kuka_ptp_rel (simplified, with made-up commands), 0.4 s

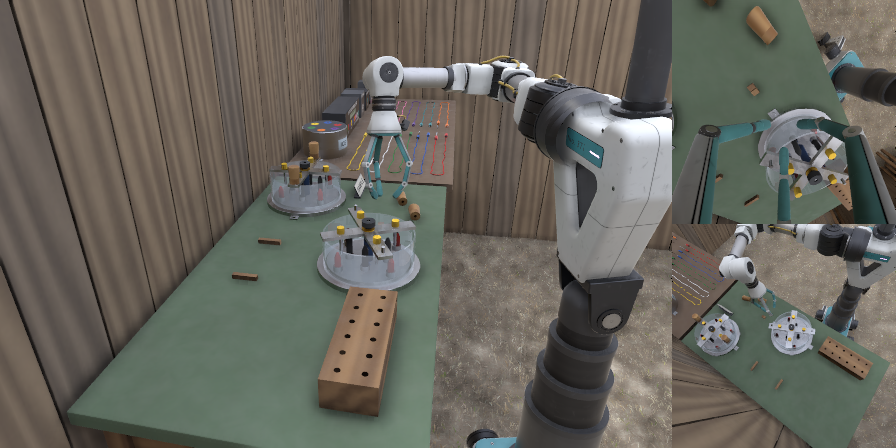R joints 103 101 -95 113 -74 90 91, 344 -407 126, 2 29 -96, -19 94 28, 46, tips 0 -29 199, 25 14 200, -25 15 199. Torso joints 305. Base. Camera 489 738 625, -2 -89 -45, -100 3 -2

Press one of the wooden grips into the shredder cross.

PTP_REL {A1 -2.30, A2 5.25, A3 -1.11, A4 -3.83, A5 4.35, A6 -1.00, A7 5.46}
GRIP(45.7)
